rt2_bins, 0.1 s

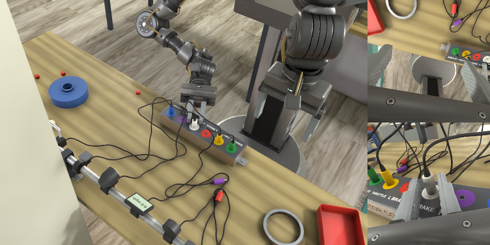R 498 -69 63, 87 47 -11, 48 -88 0, 24. L 597 194 308, 0 0 -100, 0 -100 0, 97. Base. Camera 1117 290 826, -57 -36 -74, -58 81 4

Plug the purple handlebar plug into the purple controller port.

0 120 120 132 126 130 131 198 128 128 128 128 128 128 106 128 128 128
